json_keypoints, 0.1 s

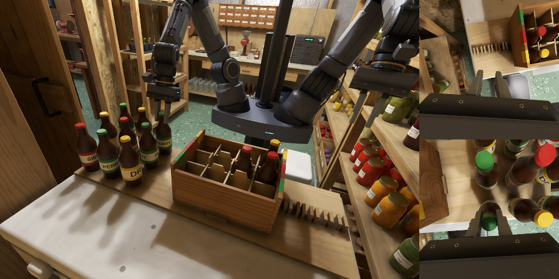R 422 -322 166, 26 0 -97, -1 -100 0, 26. L 422 268 296, 33 -9 -94, -27 -96 0, 23. Base. Camera 979 64 500, -80 -28 -53, -36 93 5
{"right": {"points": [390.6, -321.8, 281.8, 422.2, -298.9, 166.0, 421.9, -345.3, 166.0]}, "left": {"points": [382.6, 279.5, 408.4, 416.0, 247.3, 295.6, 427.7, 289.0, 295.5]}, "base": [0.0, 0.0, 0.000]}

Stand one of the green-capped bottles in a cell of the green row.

{"right": {"points": [390.4, -322.2, 290.1, 421.8, -312.3, 174.2, 421.7, -332.6, 174.2]}, "left": {"points": [382.3, 279.5, 408.4, 415.8, 247.3, 295.7, 427.5, 289.0, 295.5]}, "base": [0.0, 0.1, 0.000]}
